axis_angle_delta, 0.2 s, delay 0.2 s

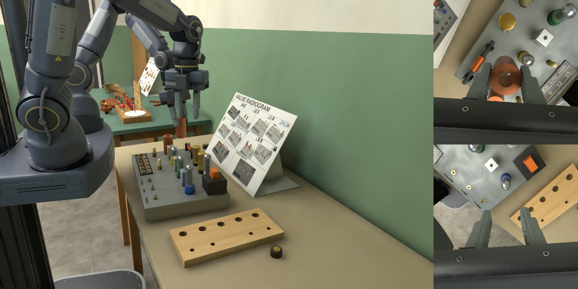R 407 -149 302, 0 0 -100, 87 -49 0, 38. L 414 108 203, 16 -19 -97, -78 -62 -1, 37. Base. Camera 292 -1012 538, 21 91 -35, 97 -22 1

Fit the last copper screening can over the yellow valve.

right position: 0.1 0.0 0.0
left position: -3.1 -3.6 -6.7; rotation: -0.03 0.04 -1.00 7.8; gripper: 2.8
base: 0.0 0.0 0.0
